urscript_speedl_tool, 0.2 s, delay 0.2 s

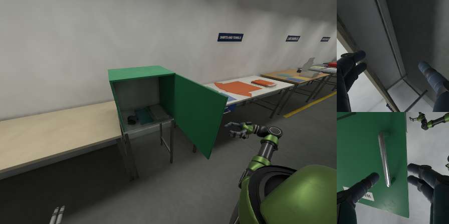R 387 477 547, -100 5 -6, 6 -2 -100, 47, tips 0 -32 145, 12 33 147, -12 32 147. L -586 803 198, -54 49 68, -10 77 -64, 91, tips 0 54 146, 12 -54 147, -12 -53 147. Base. Head -24 32. Camera 1500, 0 53 85, 100 0 0

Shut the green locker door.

speedl(in_tool([-0.008, -0.020, 0.081, -0.15, -0.02, -0.03]), a=5) # right
rq_move(165) # right
set_thumb([0.000, 0.003, 0.004]) # right
set_index([0.000, -0.005, 0.003]) # right
set_middle([0.000, 0.000, 0.000]) # right
speedl(in_tool([0.000, 0.000, 0.000, 0.00, 0.00, 0.00]), a=5) # left
rq_move(72) # left
set_thumb([0.000, 0.000, 0.000]) # left
set_index([0.000, 0.000, 0.000]) # left
set_middle([0.000, 0.000, 0.000]) # left
set_base([0.000, 0.000, 0.00])
set_head([0.00, 0.00])
